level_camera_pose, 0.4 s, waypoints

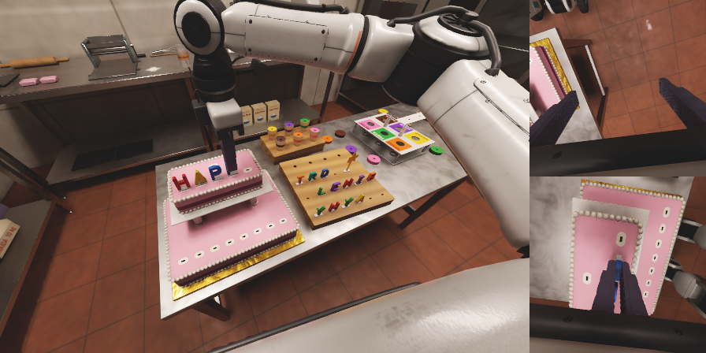R -82 303 314, 0 100 0, 39 0 -92, 8. L -481 238 126, 0 100 0, -97 -1 -26, 128. Base. Head -15 48. Camera 558, 0 74 67, 100 0 0
R479576328500600500539500408008 L380560282500600500403499474128 B500500500 E500500

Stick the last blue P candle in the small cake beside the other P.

R480576329499600500539500408030 E499500
